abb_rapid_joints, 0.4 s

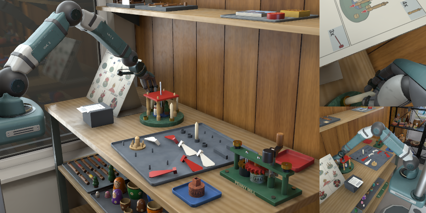R joints -13 44 89 5 -18, 715 157 103, 14 -16 -98, 88 46 5, 6, tips 15 37 124, 23 59 125, 6 57 125. Torso joints 637. Base. Camera -173 -1428 637, 48 82 -31, 86 -51 -3
MoveAbsJ [-13.2,43.9,89.4,5.1,-18.3], vmax, fine, tool0;
g_MoveTo 5.5;
Set_thumb [15.0,37.1,124.4];
Set_index [23.5,58.6,125.4];
Set_middle [6.0,56.6,125.2];
Set_torso [637.0];
Set_base [0.0,0.0,0.0];

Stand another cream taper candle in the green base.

MoveAbsJ [-13.2,44.4,89.2,4.8,-18.3], vmax, fine, tool0;
g_MoveTo 0.0;
Set_thumb [16.0,52.1,119.4];
Set_index [22.5,49.6,122.4];
Set_middle [6.0,49.6,122.2];
